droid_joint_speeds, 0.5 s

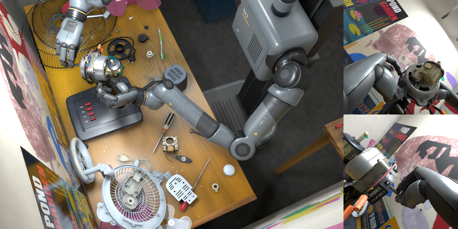R joints 82 49 -53 71 107 -43 -27, 767 -61 400, 36 37 -86, 46 73 50, 2, tips 16 37 123, 24 56 125, 6 55 124, -14 43 56. L joints 40 34 -40 104 120 43 2, 696 22 370, 61 -71 35, -63 -70 -33, 4, tips 17 -31 108, 25 -60 109, 6 -43 74, -13 -40 66. Torso joints 594. Base. Camera 675 587 1384, -16 -35 -93, -94 33 4

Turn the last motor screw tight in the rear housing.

[0.00, 0.00, 0.00, -0.01, 0.00, 0.00, -0.01, 1.00, 0.000, 0.000, 0.000, 0.000, 0.000, 0.000, 0.000, 0.000, 0.000, 0.000, 0.000, 0.000, 0.03, -0.04, 0.05, 0.07, 0.41, 0.21, -0.36, 1.00, 0.001, -0.007, 0.000, 0.000, 0.011, 0.000, 0.000, 0.000, 0.000, 0.000, 0.000, 0.000, 0.000, 0.000, 0.000, 0.000]
